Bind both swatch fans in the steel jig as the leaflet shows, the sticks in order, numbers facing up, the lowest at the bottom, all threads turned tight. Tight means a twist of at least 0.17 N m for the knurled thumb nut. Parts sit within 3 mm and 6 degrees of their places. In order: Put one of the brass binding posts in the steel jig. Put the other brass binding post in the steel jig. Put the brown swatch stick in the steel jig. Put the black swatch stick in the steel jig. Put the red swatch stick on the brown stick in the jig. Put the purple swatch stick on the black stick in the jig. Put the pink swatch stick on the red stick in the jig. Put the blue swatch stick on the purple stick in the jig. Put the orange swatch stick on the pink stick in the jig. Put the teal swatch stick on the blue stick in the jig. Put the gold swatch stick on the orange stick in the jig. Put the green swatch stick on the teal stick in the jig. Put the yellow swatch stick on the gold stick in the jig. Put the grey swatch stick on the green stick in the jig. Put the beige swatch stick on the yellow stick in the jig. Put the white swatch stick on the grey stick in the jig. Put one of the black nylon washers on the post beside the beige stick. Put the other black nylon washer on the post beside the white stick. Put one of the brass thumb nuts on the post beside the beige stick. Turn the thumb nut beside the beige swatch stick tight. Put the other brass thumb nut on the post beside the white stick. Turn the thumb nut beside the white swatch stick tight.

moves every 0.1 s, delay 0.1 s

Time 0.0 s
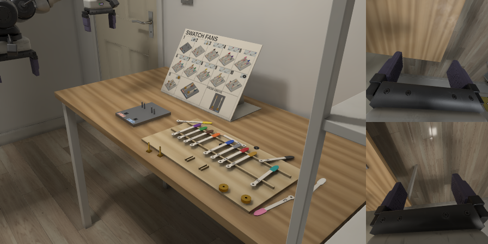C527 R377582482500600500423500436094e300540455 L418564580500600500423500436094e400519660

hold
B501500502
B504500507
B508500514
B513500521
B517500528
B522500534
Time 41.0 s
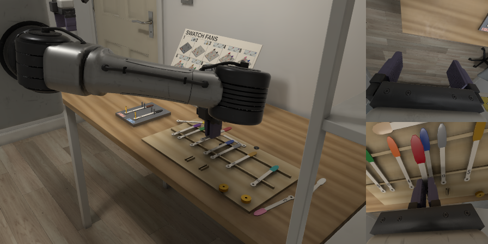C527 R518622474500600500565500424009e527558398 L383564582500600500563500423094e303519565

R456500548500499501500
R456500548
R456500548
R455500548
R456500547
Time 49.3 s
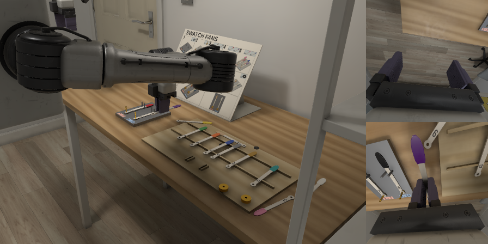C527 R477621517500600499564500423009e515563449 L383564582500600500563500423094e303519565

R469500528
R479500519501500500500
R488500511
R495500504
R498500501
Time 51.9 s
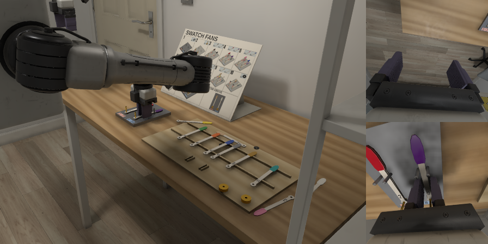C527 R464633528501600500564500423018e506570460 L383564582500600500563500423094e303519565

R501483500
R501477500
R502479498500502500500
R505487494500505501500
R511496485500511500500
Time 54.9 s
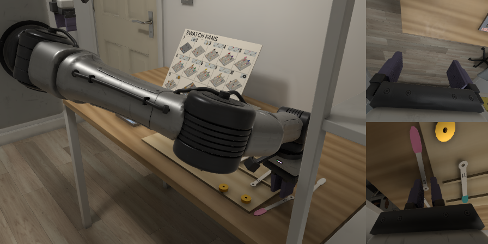C527 R562632411499600500446499584018e512558354 L383564582500600500563500423094e303519565

R500501499500500499500
hold
hold
R501503502
R502505502499501500500
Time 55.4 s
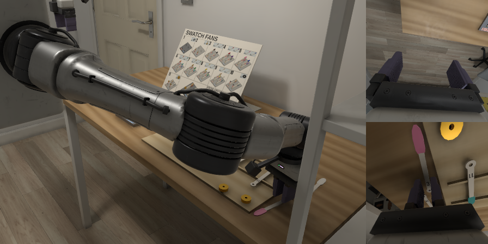C527 R563633411500600500447500585018e512558354 L383564582500600500563500423094e303519565

R501509502
R500510501
R500509500
R500505500500500500482
R500502500
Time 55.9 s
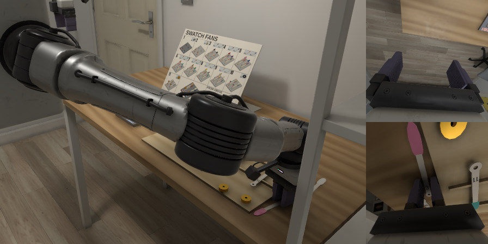C527 R563637412500600499448500585018e513560355 L383564582500600500563500423094e303519565

hold
hold
hold
hold
R500500499
R500494499
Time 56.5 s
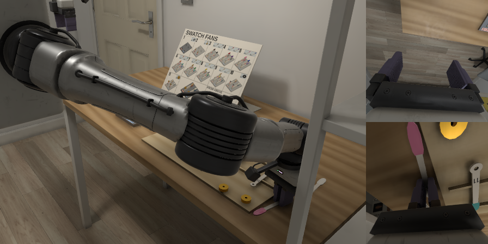C527 R563637412500600500448500585009e513560355 L383564582500600500563500423094e303519565

R500486500
R497474505501497500500
R492467510500493500500
R484470520500486500500
R476479529500479500500
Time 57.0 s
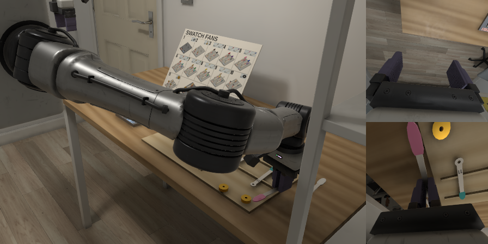C527 R559624416500600500439500579009e512556353 L383564582500600500563500423094e303519565

R467489540500471501500
R461496547500466501500
R457500552500463500500e514504523
R456501553500462500500
R455500553500461501500
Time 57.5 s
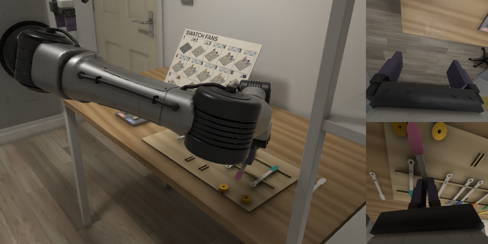C527 R538622440501600499404501529009e517558363 L383564582500600500563500423094e303519565

R455500553500461501500
R455500554501461500500
R455500554500461500500e516507550
R456500553500461501500e514505553
R456500553500461501500
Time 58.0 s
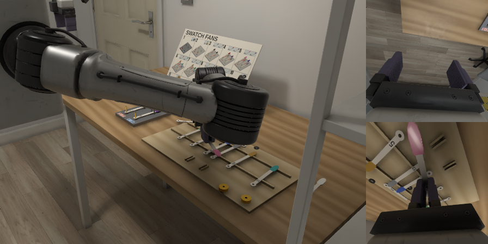C527 R514622467500600500409500458009e525562388 L383564582500600500563500423094e303519565

R455500553500462500500
R455500553500462500500
R456500553500462501500
R456500553501461501500
R455500553501461500500e488500567
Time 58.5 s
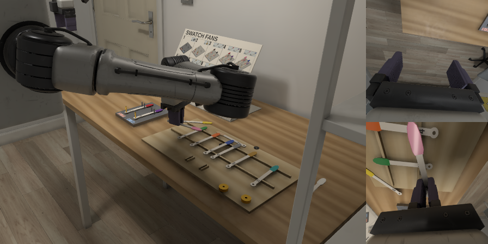C527 R490622495500600499459499409009e524566422 L383564582500600500563500423094e303519565

R455500553501461500500e483497567
R456500553500462500500
R456499553500462500500
R457499551500462500500
R458500549501463500500
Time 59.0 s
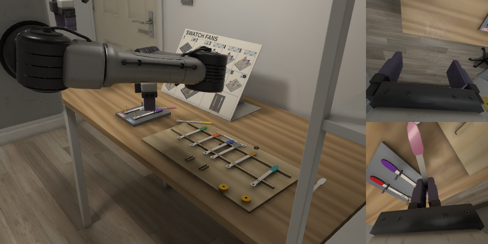C527 R465622522500600499528499404009e511565456 L383564582500600500563500423094e303519565

R464500542501469500500
R472500534500475500500
R481500523500483501500
R489500514501490501500
R495500506501495500500
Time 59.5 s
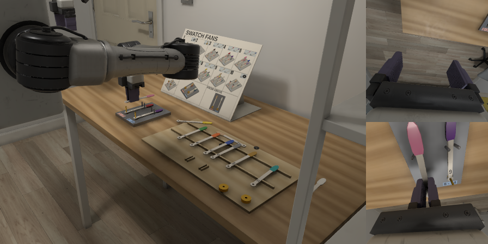C527 R451622538500600500564500423009e498564472 L383564582500600500563500423094e303519565

hold
hold
R501500500
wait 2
R500504500
R501508500
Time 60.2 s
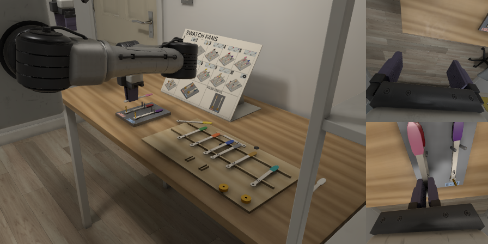C527 R451622539500600500565500424009e497565472 L383564582500600500563500423094e303519565

R501509500
R500509499
R500508499
R500507500
R500508501
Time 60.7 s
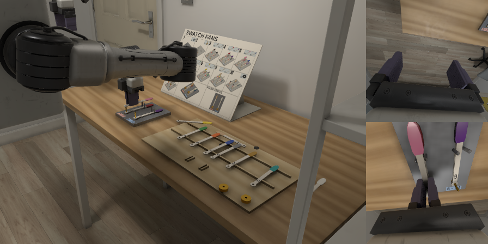C527 R451627538500600500565500424009e497567472 L383564582500600500563500423094e303519565

R500511500
R500513500
R500512500
R500508500
hold
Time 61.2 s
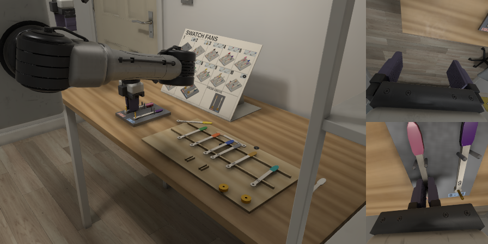C527 R451632539500600500565500424009e496570472 L383564582500600500563500423094e303519565

hold
R500500500500501500510
R500500500500501500509
hold
hold
hold
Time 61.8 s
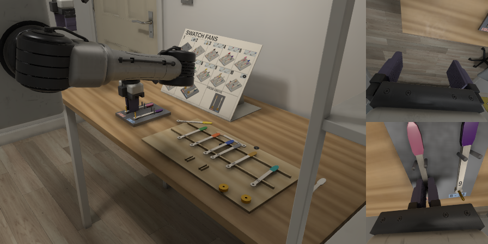C527 R451632539500600500565500424015e496570472 L383564582500600500563500423094e303519565

hold
hold
R500494500
R500487500
R500481500
R501479499
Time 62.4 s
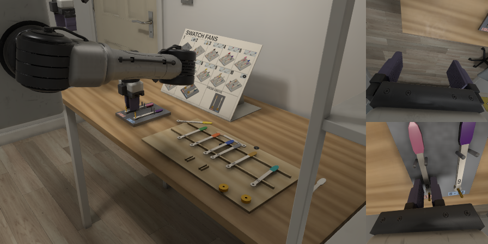C527 R451629539500600500565500424018e497567472 L383564582500600500563500423094e303519565

R504484496
R508492492
R516499483
R525500475
R535500466
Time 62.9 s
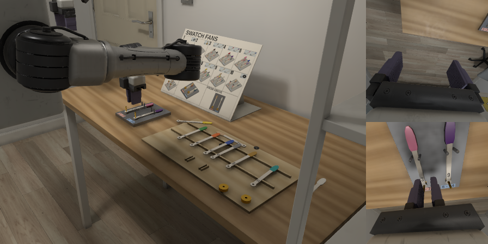C527 R456623534500600500565500424018e504565465 L383564582500600500563500423094e303519565

R541500460
R544501456
R544500455
R545500455
R546500455
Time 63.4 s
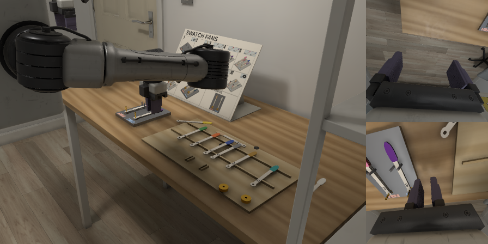C527 R479623512500600501565500424018e520562439 L383564582500600500563500423094e303519565

R545501454
R545500454
R545500454499500500500
R545500455
R544501456
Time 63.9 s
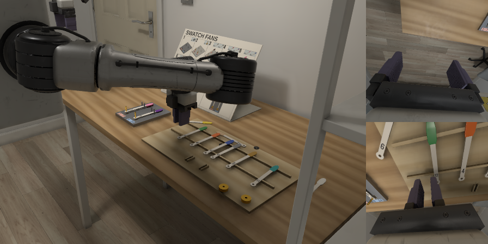C527 R503623489500600500565500424018e527559409 L383564582500600500563500423094e303519565

R542501458
R537505463
R530510470
R520513480
R512513488
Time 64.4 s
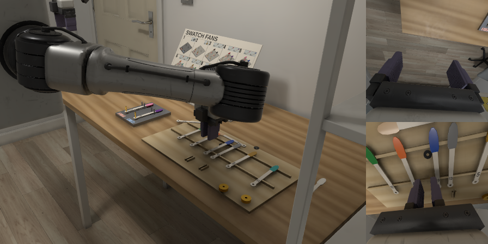C527 R523626470500600500565500424018e526559390 L383564582500600500563500423094e303519565

R505508495
hold
hold
R500502500
R500504500500500501500
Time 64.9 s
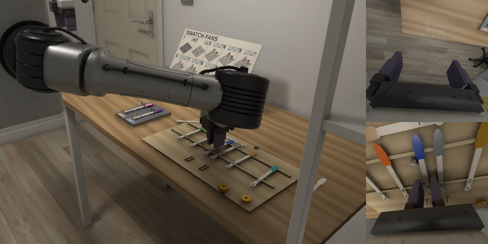C527 R525629468500600500565500424018e526559389 L383564582500600500563500423094e303519565

R500508500
R500510500
R499509500
R499505500500500500482
R500502500
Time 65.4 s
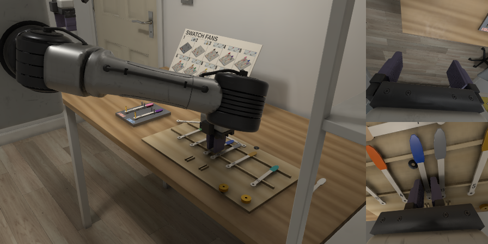C527 R525633468499600500565500424018e526561390 L383564582500600500563500423094e303519565

hold
hold
hold
hold
R500499500
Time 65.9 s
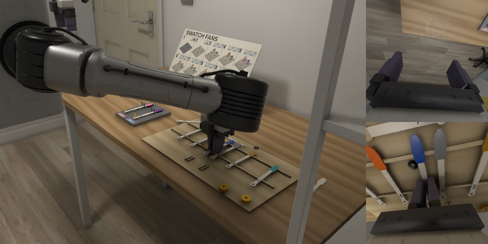C527 R525633468499600500565500424009e526561390 L383564582500600500563500423094e303519565

R500494500
R499487501
R497477504
R493472508e503485506
R485479516
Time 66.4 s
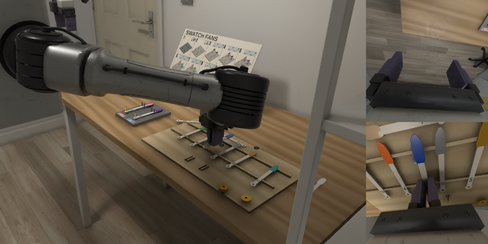C527 R524625469499600500565500424009e526557390 L383564582500600500563500423094e303519565

R476489524
R467496534
R461499540
R458500544
R457500545
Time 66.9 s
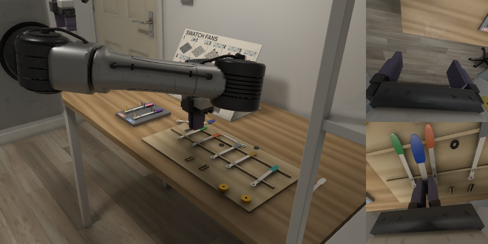C527 R506622487499600500565500424009e527559410 L383564582500600500563500423094e303519565

R457500545500501500500
R457500545
R457500544
R457500544e483501555
R457500544e479502554
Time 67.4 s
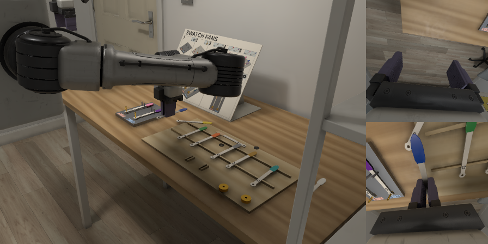C527 R483622510499600499564500423009e520562439 L383564582500600500563500423094e303519565

R459500542501500499500
R465500536
R472500528
R482500519
R489500512
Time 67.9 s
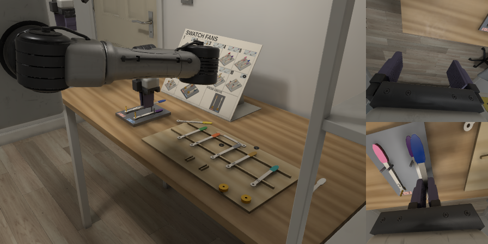C527 R465622527500600500564500423009e509563459 L383564582500600500563500423094e303519565

R495499505
hold
R500500500
hold
R500501500
R500504500
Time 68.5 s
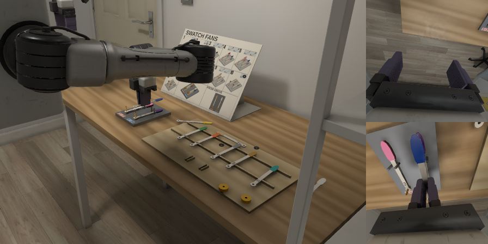C527 R464622528500600500564500423009e508563460 L383564582500600500563500423094e303519565

R501507500
R500509500
R500509500
R500508500
R500507500
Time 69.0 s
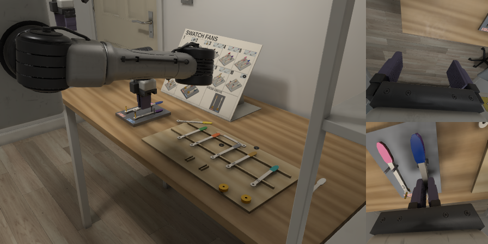C527 R464626528500600500564500423009e508566460 L383564582500600500563500423094e303519565

R500509500
R500511500
R500513500
R500512500
R500508500
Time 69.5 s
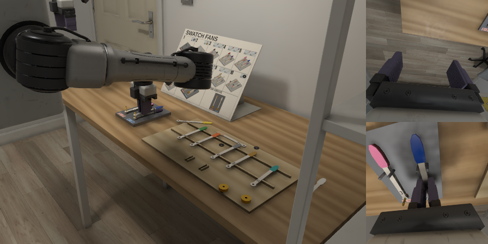C527 R464630528500600500564500423009e507568460 L383564582500600500563500423094e303519565

hold
hold
R500501500500500500510
R500501500500500500509
hold
hold
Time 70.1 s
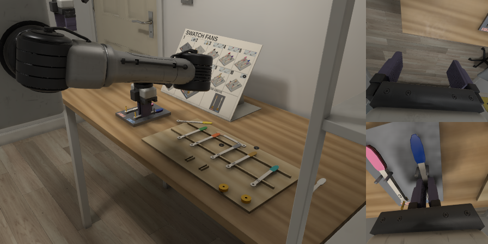C527 R464632528500600500564500423013e506569460 L383564582500600500563500423094e303519565

hold
hold
R500496500
R500490500
R501484500
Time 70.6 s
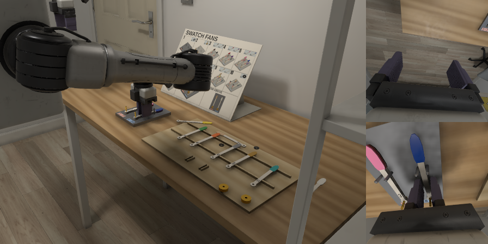C527 R464631528500600500564500423018e507568460 L383564582500600500563500423094e303519565

R501479500
R502480498
R505488495
R511496488
R519499480
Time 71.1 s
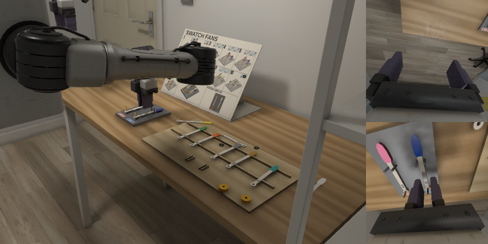C527 R466623527500600500564500423018e509564459 L383564582500600500563500423094e303519565

R528500472
R535501466
R540500461
R542500458
R543500458
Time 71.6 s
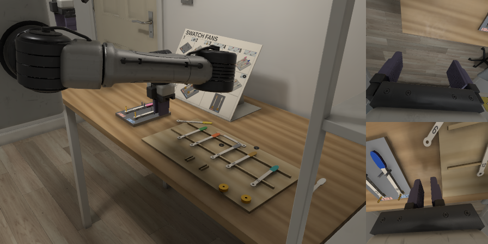C527 R485623508500600500564500423018e521562436 L383564582500600500563500423094e303519565

R543501458
R542500458500499500500
R541500459
R537503463
R531509469
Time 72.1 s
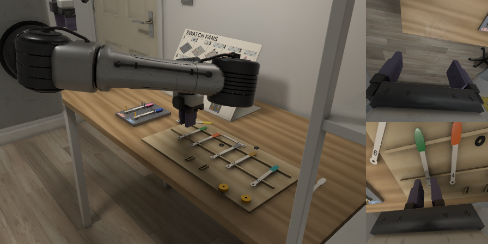C527 R508623487500600500565500424018e527559409 L383564582500600500563500423094e303519565

R523513477
R515514485
R508510492
hold
R501501500
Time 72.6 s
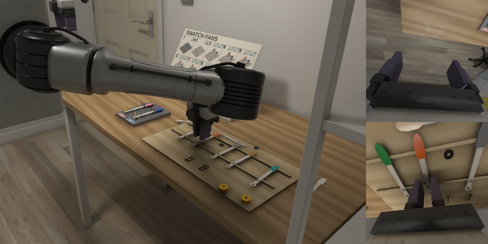C527 R515629480500600500565500424018e527561401 L383564582500600500563500423094e303519565

hold
R500500500
R499501500
R499503500
R499506500
R500509500
